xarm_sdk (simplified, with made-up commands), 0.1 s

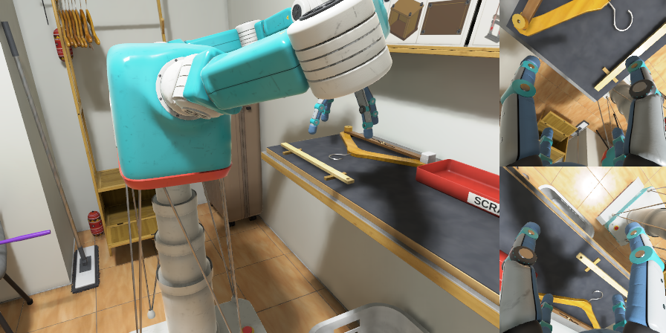R 314 -346 178, 0 0 -100, 0 100 0, 126, tips 0 -73 123, 72 0 123, 0 72 123, -72 0 123. L 419 -8 185, 0 0 -100, 0 -100 0, 126, tips 0 73 123, 73 0 123, 0 -73 123, -73 0 123. Base. Camera -103 -923 366, 32 87 -37, 93 -36 -5
right.set_servo_cartesian([313.6, -346.3, 178.5, -180.0, -0.3, 179.9])
right.set_gripper_position(850)
right.move_thumb(0.0, -72.6, 123.2)
right.move_index(72.4, 0.0, 123.3)
right.move_middle(0.0, 72.4, 123.3)
right.move_ring(-72.4, 0.0, 123.3)
left.set_servo_cartesian([419.1, -7.5, 185.3, -180.0, 0.1, 0.0])
left.set_gripper_position(850)
left.move_thumb(0.0, 72.7, 123.1)
left.move_index(72.8, 0.0, 123.1)
left.move_middle(0.0, -72.8, 123.1)
left.move_ring(-72.8, 0.0, 123.1)
base.move(0.0, 0.0, 0.0)

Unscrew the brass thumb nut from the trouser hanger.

right.set_servo_cartesian([318.3, -343.3, 177.2, -180.3, 0.1, 184.4])
right.move_thumb(0.0, -70.6, 123.2)
right.move_index(70.4, 0.0, 123.3)
right.move_middle(0.0, 70.4, 123.3)
right.move_ring(-70.4, 0.0, 123.3)
left.set_servo_cartesian([420.6, -6.9, 184.0, -180.0, 0.1, -2.0])
left.move_thumb(0.0, 69.7, 123.1)
left.move_index(69.8, 0.0, 123.1)
left.move_middle(0.0, -69.8, 123.1)
left.move_ring(-69.8, 0.0, 123.1)
